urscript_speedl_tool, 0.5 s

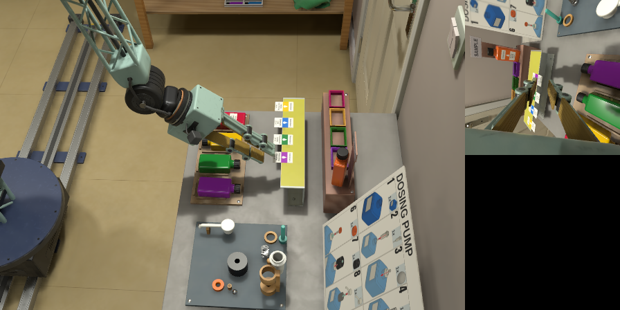R 2 1104 843, 76 65 -5, -65 76 5, 32. Camera 1204, -5 80 60, 100 6 0

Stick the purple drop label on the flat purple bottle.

speedl(in_tool([0.002, -0.001, 0.001, 0.00, 0.00, 0.00]), a=5)
rq_move(208)
